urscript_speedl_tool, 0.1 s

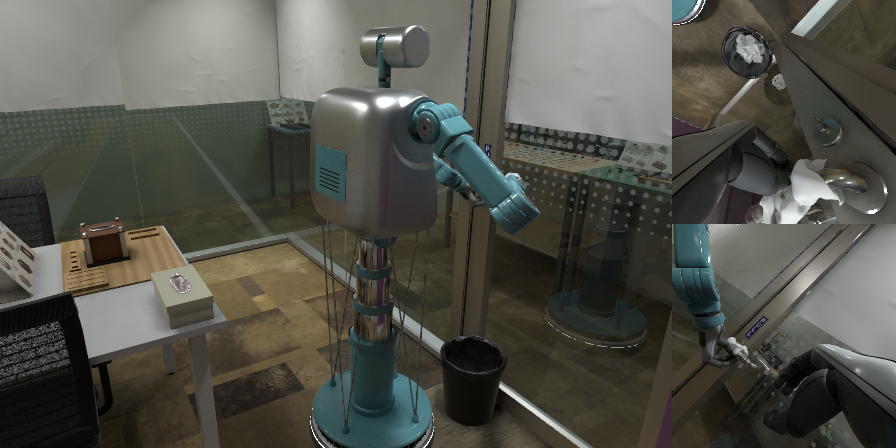R 590 475 1583, 28 77 58, 34 -64 69, 30, tips 15 24 124, 24 69 126, 7 70 125. L 597 544 1857, 91 -4 42, -14 -97 22, 0, tips 14 -45 124, 22 -52 126, 4 -52 126. Base. Camera 1517, -1 34 94, 100 2 0

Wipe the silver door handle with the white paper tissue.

speedl(in_tool([0.000, 0.000, 0.000, 0.00, 0.00, 0.00]), a=5) # right
rq_move(175) # right
set_thumb([0.000, 0.000, 0.000]) # right
set_index([0.000, 0.000, 0.000]) # right
set_middle([0.000, 0.000, 0.000]) # right
speedl(in_tool([-0.126, -0.034, 0.010, 0.00, 0.00, 0.00]), a=5) # left
rq_move(255) # left
set_thumb([0.000, 0.000, 0.000]) # left
set_index([0.000, 0.000, 0.000]) # left
set_middle([0.000, 0.000, 0.000]) # left
set_base([0.000, 0.000, 0.00])
